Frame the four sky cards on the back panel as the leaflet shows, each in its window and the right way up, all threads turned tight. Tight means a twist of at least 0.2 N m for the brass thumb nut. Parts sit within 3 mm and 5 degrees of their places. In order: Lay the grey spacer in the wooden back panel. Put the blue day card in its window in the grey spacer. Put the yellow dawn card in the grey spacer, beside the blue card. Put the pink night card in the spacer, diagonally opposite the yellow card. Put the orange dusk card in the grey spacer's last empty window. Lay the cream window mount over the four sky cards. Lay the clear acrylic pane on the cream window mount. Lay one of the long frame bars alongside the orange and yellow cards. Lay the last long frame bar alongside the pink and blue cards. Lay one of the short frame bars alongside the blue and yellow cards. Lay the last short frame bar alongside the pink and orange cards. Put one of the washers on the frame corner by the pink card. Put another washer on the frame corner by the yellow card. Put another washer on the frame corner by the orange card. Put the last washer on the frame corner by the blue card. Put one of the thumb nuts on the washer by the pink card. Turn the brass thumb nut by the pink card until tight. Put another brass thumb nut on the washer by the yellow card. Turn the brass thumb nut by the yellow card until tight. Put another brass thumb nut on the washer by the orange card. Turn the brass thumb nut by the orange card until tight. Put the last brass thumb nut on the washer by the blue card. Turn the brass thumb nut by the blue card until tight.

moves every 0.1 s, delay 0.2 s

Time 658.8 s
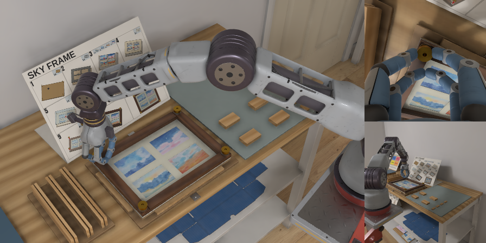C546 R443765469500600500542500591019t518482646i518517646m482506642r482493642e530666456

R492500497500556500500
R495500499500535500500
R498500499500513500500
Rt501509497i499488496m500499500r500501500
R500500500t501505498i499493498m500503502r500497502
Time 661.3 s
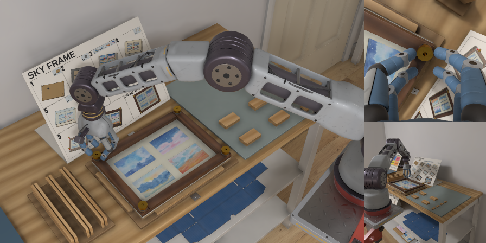C546 R441765475500600500404500527027t518479646i518522646m482521647r482479647e529670460

R492500496500442500500
R493500495501442500500
R494500494501442500500
R496501493500442500500
R498500492500442499500
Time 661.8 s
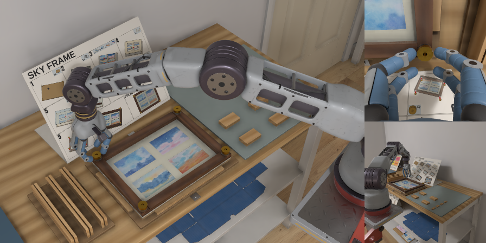C546 R437765474500600500430500429027t518479646i518522646m482521647r482479647e526676459

R500500491500442500500
R501500491500442500500
R503499493500442500500
R504500493500442500500
R506500494500442500500
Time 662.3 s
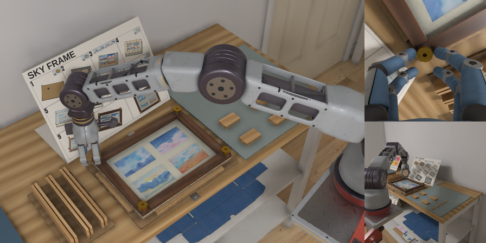C546 R436765470500600500530500404027t518479646i518522646m482521647r482479647e526677457

R507501495500446500500
R504499497500466500500
R501499499500487500500
hold
hold
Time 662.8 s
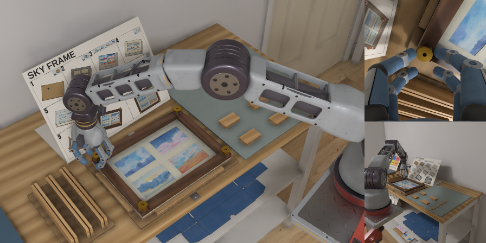C546 R438765467500600500594500467027t518479646i518522646m482521647r482479647e527672455

R500500500500502500500t500501500i500499500m500498500r500502500
R500500500500504500500t500505500i500496500m500495500r500505500
R499500501500509500500r500505500
R497500502500518500500t501500500i500496500m500495500r500505500
R496501503500535500500t500502499i500498499m500498499r500502499
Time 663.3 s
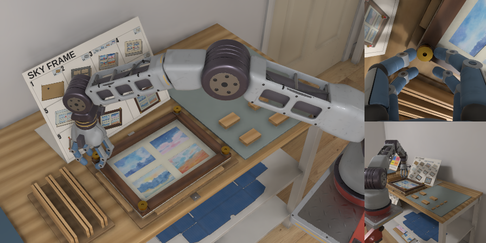C546 R438765467500600500594500466025t518480647i518521646m482519647r482480647e527672455

R494500505500551500500t500506497i500492497m500493497r500507497
R495500507500558500500t500510496i500487495m500489495r500511495
R496500508500560500500t500511496i500486495m500488495r500512495
R497499508500560500500r500508497
R499500508500560500500m500496499
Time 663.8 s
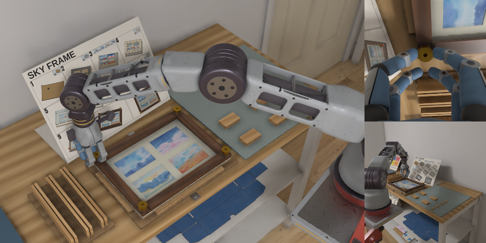C546 R436765469500600500559500419020t518482646i518519646m482512645r482488645e526676456

R501500508500560500500i500486495
R503500508500560500500
R505499507500560500500
R507499506500560500500
R508500504500560500500
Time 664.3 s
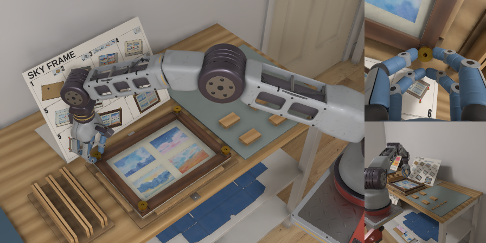C546 R436765473500600500454500411019t518483646i518518646m482507643r482494643e526677459

R508500503500560500500
R509499501500559500500
R509499499500559500500
R508500497500560500500
R507500495500560500500
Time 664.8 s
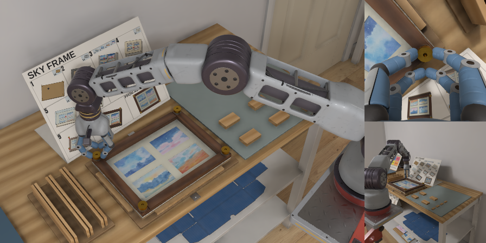C546 R440765475500600500401500512019t518483646i518518646m482506643r482494643e528671460

R506500494500560500500
R505500493500560500500
R503499492500560500500
R501500492500560500500
R499500492500560500500
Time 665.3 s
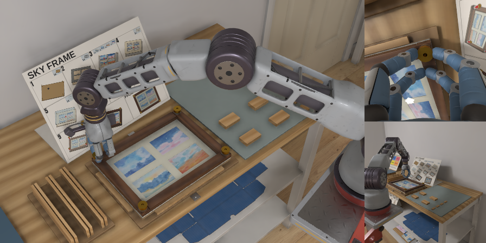C546 R444765472500600500466500594019t518483646i518518646m482506643r482494643e530666458

R498500492500560500500
R496500493500560500500
R494500494500560500500
R493500495500560500500
R492500497500556500500
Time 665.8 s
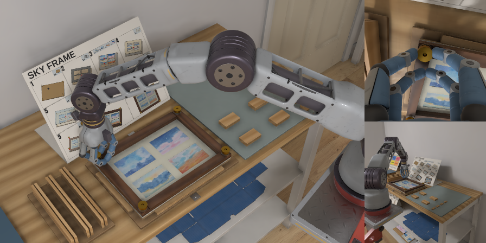C546 R443765469500600500561500579019t518482646i518517646m482506643r482494643e529667456

R495500499500536500500
hold
Rt501509497i499490496m500498499r500502499
R500500500500500500500t501510497i499488496m500497499r500503499
Rt500508498i499490497
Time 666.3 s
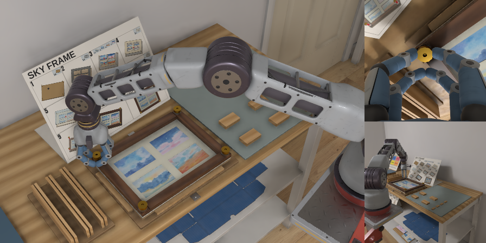C546 R440765467500600500600500505019t518482646i518517646m482506643r482494643e528670455

R500500500500499500500t500503499i500497499m500499500r500501500
R501500500500495500500t499500500i500500499m500501500r500500499
R503500500500481500500t500499500i500501500r500499500
R505500501500466500500t500499500m500501500
R507500503500453500500t500499499i500501500m500501500r500499500
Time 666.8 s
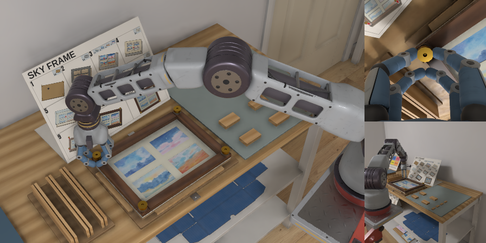C546 R440765467500600500600500508021t518482647i518519646m482507643r482493643e528670455

R507500504500446500500t500497499i500502500m500503500r500497500
R506500506500443500500
R505499507500442500500i500501500m500503500r500497500
R504500508500442500500m500508502r500492502
R501500508500442500500t500501501m500509503r500491503
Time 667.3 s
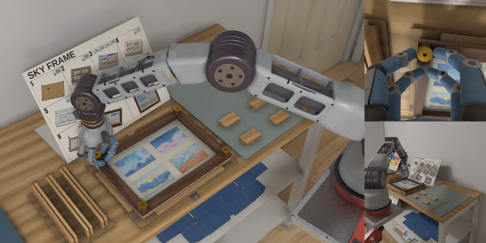C546 R443765469500600500560500580027t518478646i518521646m482510643r482490643e530666456

R499500509500442500500m500508503r500492503
R498500508500442500500m500505502r500495502
R496500507500442500500r500497501
R495501506500442499500m500502500
R493500505501442500500
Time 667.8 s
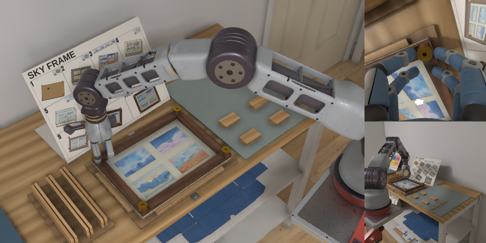C546 R443765473500600500458500591027t518479647i518521646m482520646r482481646e530666458

R492500504500442500500r500499500
R492500502500442500500
R491501501500442500500
R492499498500442500500
R492501497500442500500
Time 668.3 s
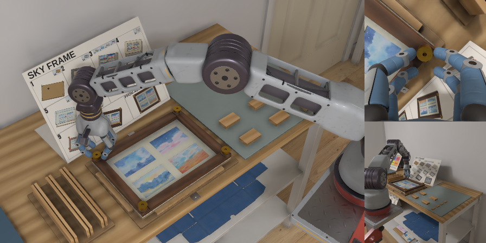C546 R440765476500600500400500507026t518479647i518521646m482522646r482479646e528672460

R493499494500442500500
R494501493500442500500
R496500492500442500500
R498500492500442500500
R499500492500442500500
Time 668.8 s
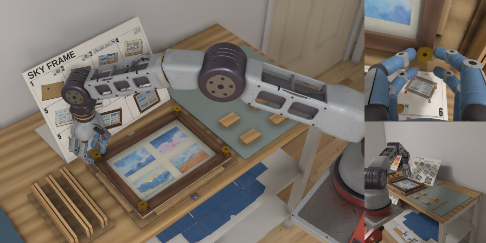C546 R436765474500600500438500422026t518479647i518521646m482522646r482478646e526677459

R501500492500442500500
R503500492500442500500
R505499493500442500500
R506500494500442500500
R506500495500446500500
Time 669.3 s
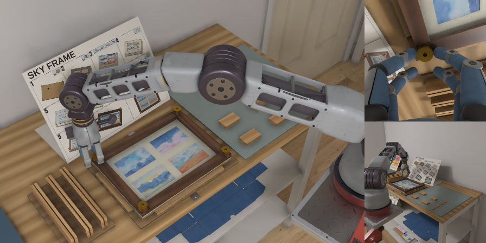C546 R436765469500600500540500408026t518479647i518521646m482522646r482478646e526676456

R504500497500466500500
R502499499500487500500
hold
hold
R500501501500502500500t500502500m500499500r500501500
